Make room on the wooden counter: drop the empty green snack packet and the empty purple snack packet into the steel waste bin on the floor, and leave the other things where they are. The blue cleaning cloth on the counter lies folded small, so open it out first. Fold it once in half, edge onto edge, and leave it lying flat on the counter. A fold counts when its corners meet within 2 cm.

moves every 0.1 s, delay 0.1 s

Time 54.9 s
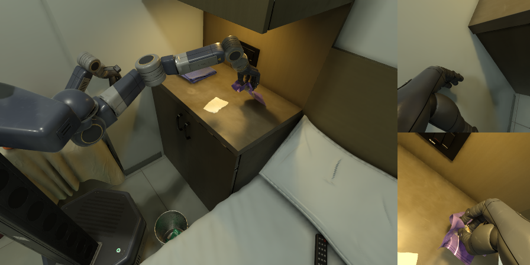C546 R551625449500600500581500558000t518553618i525561626m504555625r487552622l472554609e456590423 L394649480500600500486500401096t515512623i521394624m504394625r487393622l472396602e349653418

R486489485501499498500e488490508
R471488468502497498500
R456487451502495498500
R441486434502493497500
R498498499500500500500
hold
hold
hold
hold
R500506497500499500500
R501515494500497500500
R502523492500496500500
R503531489500495500500
R503538485500493500500
R503544480500492500500i496475490
R502550475500491500500
R500554469500490500500
R498498499500500500500e501502499
hold
hold
hold
hold
Rt502515492i496477491m500492496
R497498498t501508496i496481493m500494497
R494497495t500504499i497484495m500495498
R491496491t499500501i497486496m500496499
R487495487t499498502i497487496m500497499
R484494483t499496502i497488496r500498500
R483494483t499495503i497489497m500498499
Rt499494503
Rt499493503i497490497
R498498499t499492504
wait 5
Rt498487505i497495499m500504501r500504501l499503501
Rt498470507i498510500m500518502r499516502l498516503
Rt498456507i499524500m500530501r499534501l501528502
Rt498451506i498524499r499533500l500532501
Rt498441504i498529498m500534500l499534500
Rt498432501i496533497m500539499l500531501
Rt499427499i495538496m501543497l500534500
Rt500426499i493542494m501547496l499531501
Rt502426499m501547495l500532500
Rt503429499i491541493l499533500
Rt504429498i490539493m502545494l500529500
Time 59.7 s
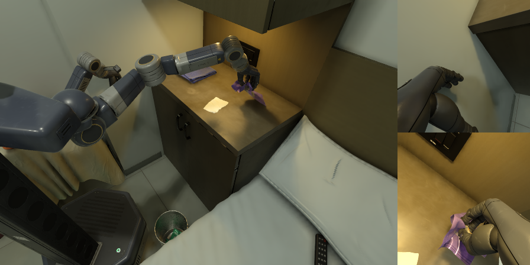C546 R551625449500600500581500558000t517548620i523564626m504557624r487554622l471558611e456590423 L394649480500600500486500401096t515512623i521394624m504394625r487393622l472396602e349653418

Rt503434495i493532495r500529500l502529498
Rt500461493i499516498m501528497r501520500l503517497
Rt496495497i501503501m499508501r501512499l502513497
Rt495502499i502501501m499503502r501513499
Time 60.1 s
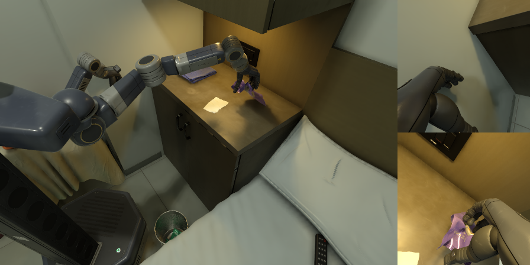C546 R551625449500600500581500558083t521493623i518591624m505592622r487580623l472584611e456590423 L394649480500600500486500401096t515512623i521394624m504394625r487393622l472396602e348653417

Rt496511501i502498501m499496503r500507499
R499495499t497506500i502499501
R498495500m500499501
Rt499502500
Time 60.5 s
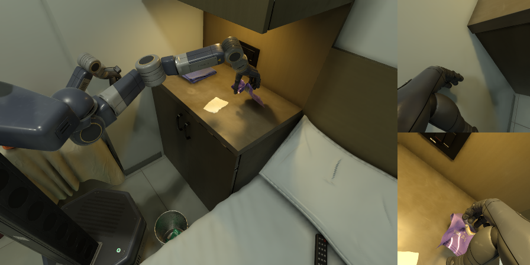C546 R551626448500600500581500558072t516503624i520590625m504590625r487589622l472591609e456591423 L394650479500600500486500401096t515512623i521394624m504394625r487393622l472396602e348653417

Rr500501500
hold
R498493499
hold
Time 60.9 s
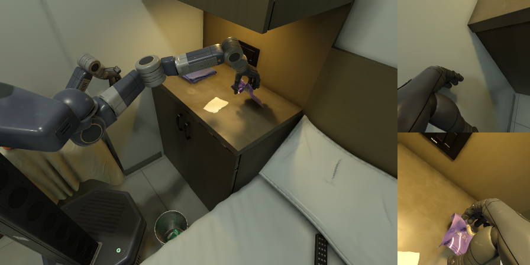C546 R550626449500600500581500559070t515504624i521590626m504589625r487590622l472591609e456591423 L394650479500600500486500401096t515512623i521394624m504394625r487393622l472396602e348653417

R500494498
R500498499
R499502499
R498503499
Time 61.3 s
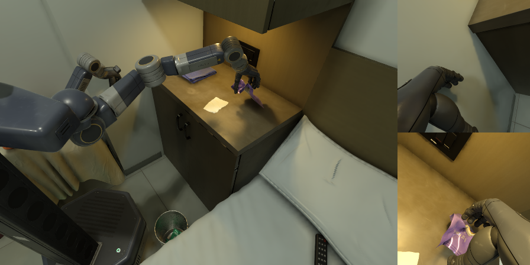C546 R551626449500600500581500558070t515504624i521590626m504589625r487590622l472591609e456591423 L394649479500600500486500401096t515512623i521394624m504394625r487393622l472396602e348653417

hold
hold
Rt500501500m500498500r500498500l500498501
Rt500505500i500496500m500495500r500495500l500494501
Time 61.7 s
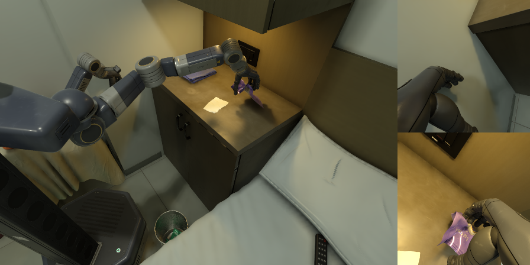C546 R550627449500600500581500558070t515504624i521590626m504589625r487590622l472591609e456592423 L394649479500600500486500401096t515512623i521394624m504394625r487393622l472396602e349653417

R499496499m500495500l500494501
Ri500496500m500495500r500495500l501497500
Rt500504500i500496500m500495500r500495500
Rt500504500i500496500m500495500r500495500
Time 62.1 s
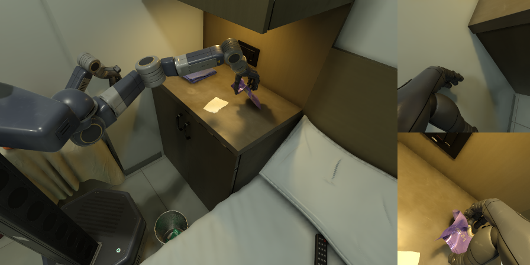C546 R550627449500600500581500558060t515509624i521585626m504584625r487584622l473582611e456592423 L394649480500600500486500401096t515512623i521394624m504394625r487393622l472396602e349653417

Rt500504500i500496500m500495500r500495500l499507498
Rt500504500i500495500m500495500r500495500l499508498
Rt500504500i500495500m500495500r500495500
R499498499t500504500i500495500m500495500r500495500
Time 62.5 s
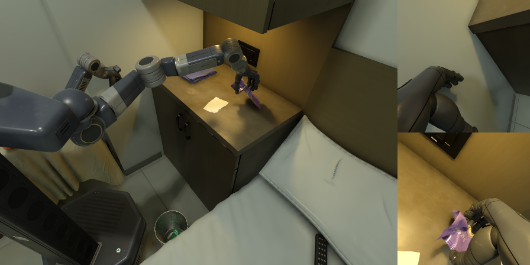C546 R550627449500600500581500558050t515514624i521580626m504578625r487578622l473587610e456592423 L394649480500600500486500401096t515512623i521394624m504394625r487393622l472396602e349653418

Rt500504500i500495500m500495500r500495500
Rt500504500i500494500m500495500r500495500
Rt500504500i500494500m500495500r500495500
Rt500504500i500494500m500495500r500495500
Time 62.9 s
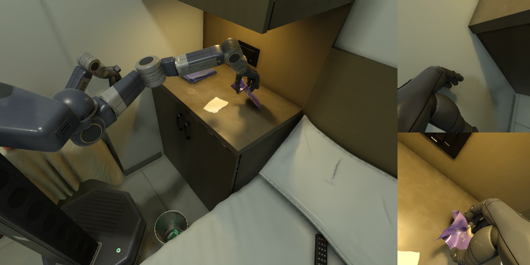C546 R551627449500600500581500558039t515518624i521573626m504571625r487572622l473590609e456592423 L394649480500600500486500401096t515512623i521394624m504394625r487393622l472396602e349653418

Rt500504500i500494500m500495500r500495500
Rt499504500i500494500m500495500r500495500
Rt499504500i500494500m500495500r500495500
Rt500504500i500494500m500495500r500495500
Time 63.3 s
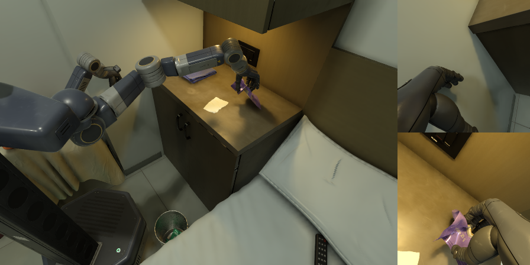C546 R551627449500600500581500558028t515523625i521566626m504565625r488566622l473590609e456592423 L394649480500600500486500401096t515512623i521394624m504394625r487393622l472396602e349653418

Rt500505500i500494500m500495500r500495500
Ri500493500m500495500r500494500
Rt500505500i500492500m500495500
Rt500505500i500492499m500494500r500494500
Rt500505500i500491499r500494499
Rt500505500i500490499m500494500r500493499
hold
Ri500489498m500493499
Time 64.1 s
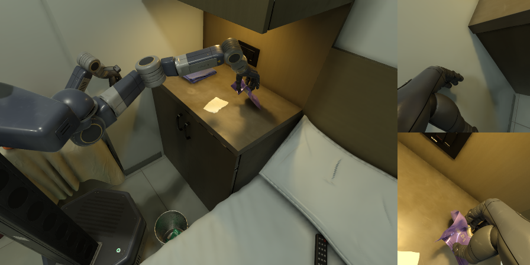C546 R551627449500600500581500558020t515527625i521563627m504561626r487561622l472590609e456592423 L394649480500600500486500401096t515512623i521394624m504394625r487393622l472396602e349653418

Rt500505500i500489498m500493499r500494499
Rt500506500i500488498r500494499
Rt500501500m500493499
Ri500490499m500493499r500494499
Ri499493498m500493499r500494499
Rm500493499r500494500
Rm500493499
Rm500493499r500494500
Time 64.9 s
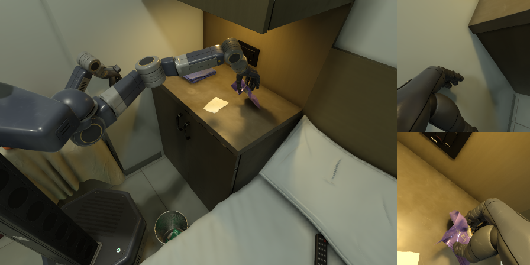C546 R551627449500600500581500558017t515528625i522562627m504557627r487558622l472590609e456592423 L394649480500600500486500401096t515512623i521394624m504394625r487393622l472396602e349653418

Rm500493499
Rm500492499r500493499
Rr501493499
Rm500492498r501493499
Rm500492498r501493499
Rt500504499i500492498m500497498r500493499
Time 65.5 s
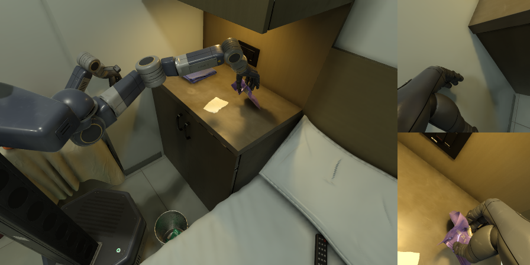C546 R551627449500600500581500558014t515528625i521561627m504553627r487554622l472590609e456592423 L394649480500600500486500401096t515512623i521394624m504394625r487393622l472396602e349653418

Rt501509498i500490497m501497498
Rt501511497i499489497m501497498
hold
hold
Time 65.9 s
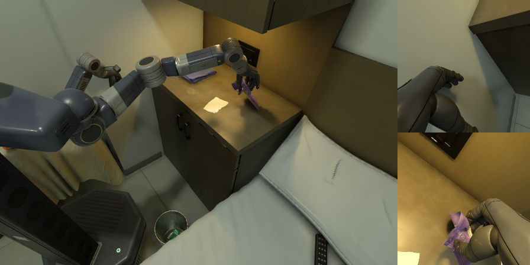C546 R551627449500600500581500559005t516534623i522559627m504551625r487548622l472590609e456592423 L394649480500600500486500401096t515512623i521394624m504394625r487393622l472396602e349653418

R495487495
R492476491e495486500
R486467483501499499500
R479459473501498498500
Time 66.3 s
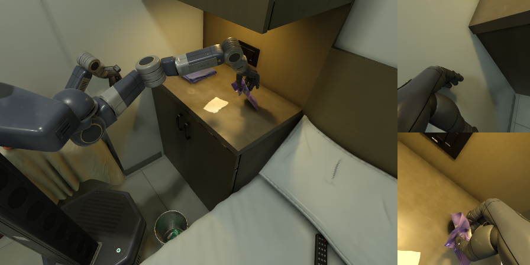C546 R550627448499600499581501559003t516538622i521560627m504552626r487548622l472591609e456591423 L394649480500600500486500401096t515512623i521394624m504394625r487393622l472396602e349653418

R469455459502496497500m500496498
R458453444503494497500t499496502i500493498m500499499l500497500
R447451429503492496500t499497502i500493498l500495500e460464516
R498498499500500500500
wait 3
Rt499495502i500492498m500498499l501500500
Rt499498501i499490497
Rt499492502i500497499m500505500r499506502l500501500
Rt499479502i500514500m500517501r498525503l500502499
Rt499468502i500526500m500535501r499540501l500503499
Rt499469501i499525499m500531500r500538501 L498498499
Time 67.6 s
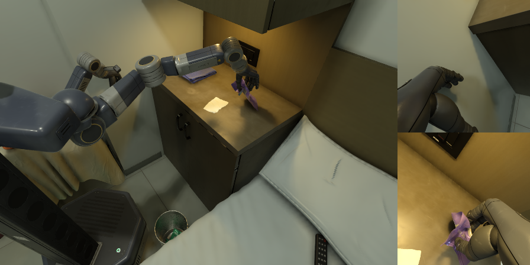C546 R550627448499600499581502559015t515530624i521563627m504557626r486555623l472591609e456591423 L394649480500600500486500401096t515512623i521394624m504394625r487393622l472396602e349653418

Ri500522498r501525499
Rt500491499i500511498m500513498r502511498
R499499499r501506498
L499498500
